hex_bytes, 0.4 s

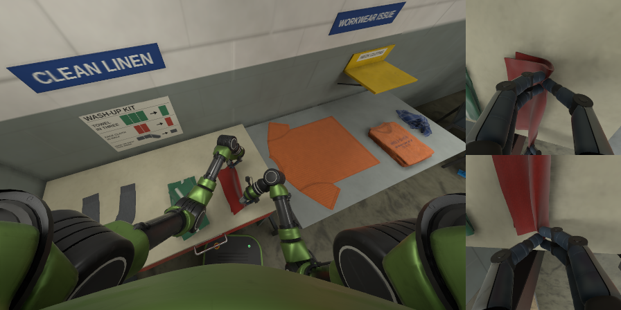R 73 813 229, -17 98 -6, 91 18 37, 0, tips 0 -10 144, 12 2 146, -12 1 146. L 0 816 446, -17 98 -7, 91 19 36, 0, tips 0 7 145, 12 -6 146, -12 -6 146. Base. Camera 1746, 0 84 53, 100 0 0

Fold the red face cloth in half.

7FF9B59529327FD804FFF8008008008008008008008008007F99BF9529577EA7EAFFF800800800800800800800800800800800800
